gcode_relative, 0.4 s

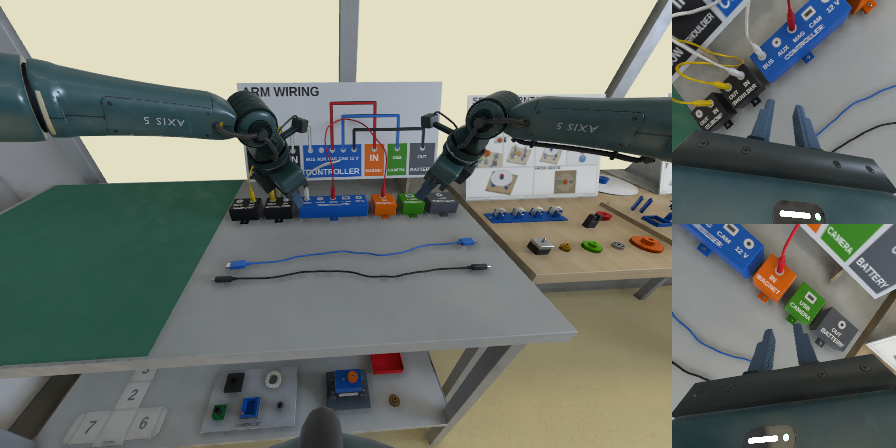R 614 -235 107, 46 18 -87, 74 -62 26, 27. L 591 68 107, 45 -16 -88, -73 -63 -25, 27. Base. Camera 117 -4 375, 81 -4 -59, -5 -100 0

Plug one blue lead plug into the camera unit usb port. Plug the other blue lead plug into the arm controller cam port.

T1 G91 G1 X-28.6 Y-34.6 Z-9.0 A-16.7 B13.0 C10.7 S26.8
T2 G91 G1 X-37.6 Y42.6 Z-8.0 A15.5 B13.1 C-9.6 S26.9
